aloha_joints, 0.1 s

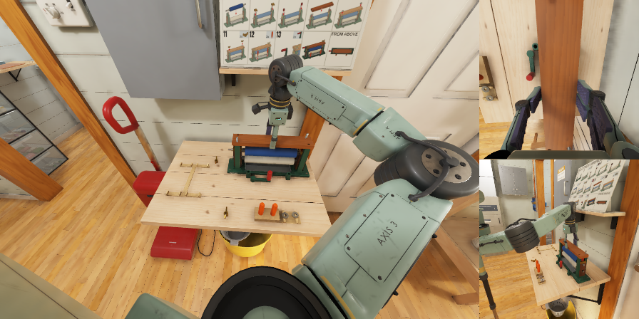R joints 39 106 -76 94 -77 97 -50, 752 95 171, 10 3 -99, 95 29 11, 59. Torso joints 605. Base. Head 21 43. Camera 233 30 539, 68 26 -69, 36 -93 0
[0.688, 1.851, -1.335, 1.635, -1.340, 1.699, -0.865, 0.49, 0.605, 0.000, 0.000, 0.000, 0.369, 0.758]

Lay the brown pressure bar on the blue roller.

[0.691, 1.851, -1.333, 1.640, -1.342, 1.696, -0.863, 0.40, 0.605, 0.000, 0.000, 0.000, 0.367, 0.756]
